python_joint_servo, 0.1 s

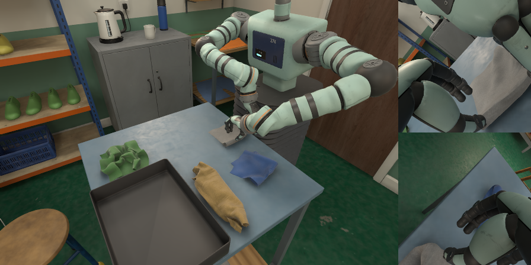R joints 97 2 -77 76 -119 75 162, 370 213 64, 0 -26 -97, 0 97 -26, 30, tips 13 18 104, 18 61 105, 4 61 105. L joints 80 80 -91 103 -40 51 75, 454 212 64, 0 -26 -96, 0 96 -26, 31, tips 13 -18 104, 18 -61 105, 3 -61 105. Torso joints 202. Base. Camera 912 711 576, -42 -68 -60, -85 53 -1
right.servo_j([1.690, 0.041, -1.351, 1.322, -2.072, 1.301, 2.830])
right.gripper.move(0.030)
right.move_thumb(0.013, 0.018, 0.104)
right.move_index(0.018, 0.061, 0.105)
right.move_middle(0.004, 0.061, 0.105)
left.servo_j([1.388, 1.401, -1.583, 1.790, -0.701, 0.884, 1.305])
left.gripper.move(0.031)
left.move_thumb(0.013, -0.018, 0.104)
left.move_index(0.018, -0.061, 0.105)
left.move_middle(0.003, -0.061, 0.105)
torso.move(0.202)
base.move(0.000, 0.000, 0.000)

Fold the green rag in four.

right.servo_j([1.690, 0.045, -1.351, 1.327, -2.073, 1.301, 2.830])
right.gripper.move(0.036)
right.move_thumb(0.013, 0.014, 0.104)
right.move_index(0.018, 0.065, 0.105)
right.move_middle(0.004, 0.065, 0.105)
left.servo_j([1.388, 1.401, -1.583, 1.790, -0.702, 0.884, 1.307])
left.gripper.move(0.034)
left.move_thumb(0.013, -0.015, 0.104)
left.move_index(0.018, -0.063, 0.105)
left.move_middle(0.003, -0.063, 0.105)
